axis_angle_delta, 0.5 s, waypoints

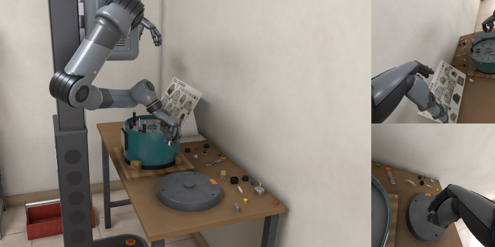R 247 -148 183, 1 0 -100, 81 -59 0, 5, tips 17 34 124, 24 55 124, 6 56 125, -14 43 57. L 331 490 487, 0 0 -100, -76 65 0, 96, tips 17 13 122, 29 -106 123, 6 -107 125, -18 -107 121. Base. Camera -178 -1300 682, 37 87 -33, 93 -37 5

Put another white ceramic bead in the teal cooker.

right position: 6.8 18.0 6.4; rotation: -0.01 -0.01 1.00 22.8; gripper: 0.0; thumb: 0.0 1.6 -0.5; index: -0.1 -0.6 -0.2; middle: 0.0 -1.0 -0.4; ring: 0.0 0.0 0.0
left position: 0.0 0.0 0.0; rotation: -0.86 0.50 0.06 0.1
base: 0.0 0.0 0.0
